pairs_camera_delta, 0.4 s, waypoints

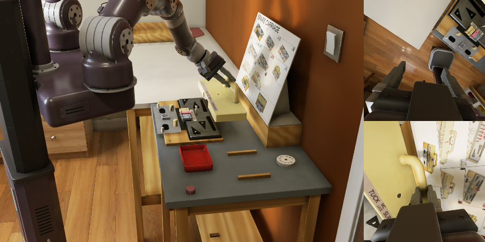R 181 -151 1490, 75 54 39, 65 -71 -26, 19. L -227 -313 1552, 1 90 44, 52 37 -77, 94. Base. Camera 688, -1 -90 -45

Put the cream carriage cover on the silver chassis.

R: position x=-75 y=+8 z=-7 rotation rx=-0.2 ry=+0.1 rz=+0.1 grip=-12 | L: position x=+0 y=+0 z=+0 rotation rx=+0.1 ry=+0.0 rz=-0.1 | base forward=+0 left=+0 turn_left=+0.0
